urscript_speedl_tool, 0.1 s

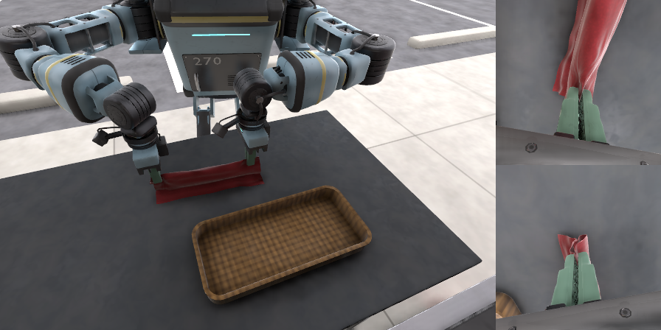R -221 478 416, -1 100 1, -32 -1 95, 3. L 15 477 482, 0 100 0, -31 0 95, 3. Base. Camera 552, 1 72 69, 100 -2 0

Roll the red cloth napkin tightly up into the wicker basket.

speedl(in_tool([-0.079, -0.056, -0.100, 0.26, -0.01, 0.00]), a=5) # right
rq_move(255) # right
speedl(in_tool([-0.067, -0.045, -0.099, 0.26, 0.00, 0.00]), a=5) # left
rq_move(254) # left
set_base([0.000, 0.000, 0.00])
